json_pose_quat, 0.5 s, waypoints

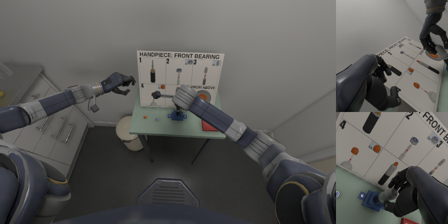R 499 -29 119, 0 1 -100, 100 -8 0, 30, tips 15 24 124, 21 70 125, 4 69 125, -12 70 122, -28 72 109. L 559 201 162, 37 -60 -71, -37 60 -71, 16, tips 17 -25 106, 17 -69 108, 6 -43 75, -10 -40 66, -22 -39 59. Base. Head 3 58. Camera 102 5 692, 52 2 -85, 5 -100 0
{"right": {"position": [0.499, -0.029, 0.119], "rotation": [0.003, -0.735, -0.679, -0.004], "gripper": 0.030, "thumb": [0.015, 0.024, 0.124], "index": [0.021, 0.070, 0.125], "middle": [0.004, 0.069, 0.125], "ring": [-0.012, 0.070, 0.122], "little": [-0.028, 0.072, 0.109]}, "left": {"position": [0.559, 0.201, 0.162], "rotation": [0.105, -0.252, 0.889, -0.367], "gripper": 0.016, "thumb": [0.017, -0.025, 0.106], "index": [0.017, -0.069, 0.108], "middle": [0.006, -0.043, 0.075], "ring": [-0.010, -0.040, 0.066], "little": [-0.022, -0.039, 0.059]}, "base": [0.000, 0.000, 0.000], "head": [0.048, 1.018]}

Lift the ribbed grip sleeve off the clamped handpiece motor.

{"right": {"position": [0.498, -0.029, 0.118], "rotation": [0.000, -0.952, -0.305, 0.001], "gripper": 0.022, "thumb": [0.015, 0.029, 0.124], "index": [0.021, 0.066, 0.125], "middle": [0.004, 0.065, 0.125], "ring": [-0.012, 0.065, 0.122], "little": [-0.027, 0.067, 0.109]}, "left": {"position": [0.560, 0.202, 0.162], "middle": [0.006, -0.043, 0.074], "ring": [-0.010, -0.040, 0.065]}}
